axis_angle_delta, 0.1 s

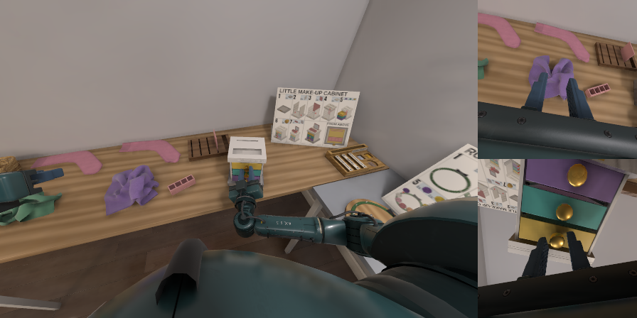R 499 -156 124, 95 -31 0, 28 85 -46, 29. L 464 355 298, 82 -8 -56, -10 -100 1, 30. Base. Head -15 44. Camera 108 -21 587, 70 -19 -69, -26 -97 0

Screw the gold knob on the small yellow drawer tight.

right position: 0.1 0.0 0.0; rotation: -0.95 0.31 0.00 28.1
left position: 0.0 0.0 0.0
base: 0.0 0.0 0.0
head: 0.1 0.0
